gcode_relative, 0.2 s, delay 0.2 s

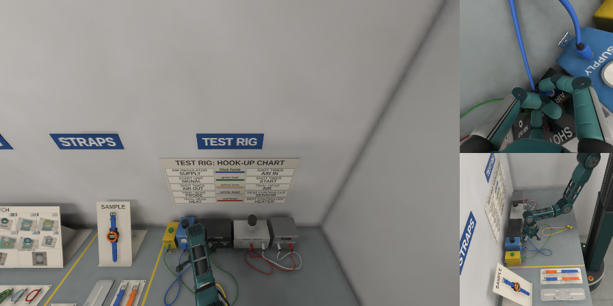R 489 141 833, 44 5 -90, 89 9 44, 21, tips 0 29 106, 12 7 136, -12 7 136. Base. Head 0 33. Camera 119 0 1668, 84 0 -55, 0 -100 0

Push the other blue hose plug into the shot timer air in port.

G91 G1 X2.1 Y0.2 Z0.5 A0.0 B0.0 C0.0 S6.2
